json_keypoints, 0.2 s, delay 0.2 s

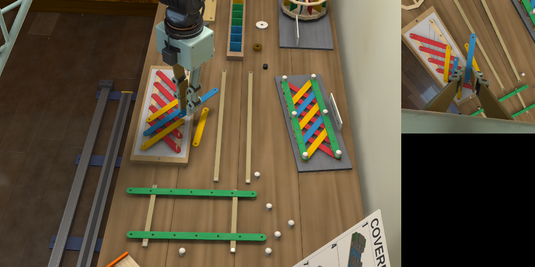R 433 649 95, 1 -1 -100, 77 -63 2, 17. Camera 554 -377 1079, -6 68 -73, 100 8 0
{"arm": {"points": [430.8, 650.1, 214.8, 418.1, 660.6, 94.5, 447.0, 637.0, 95.1]}}

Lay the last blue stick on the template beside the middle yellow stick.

{"arm": {"points": [355.5, 708.7, 206.8, 342.2, 720.4, 86.9, 368.6, 697.9, 86.8]}}
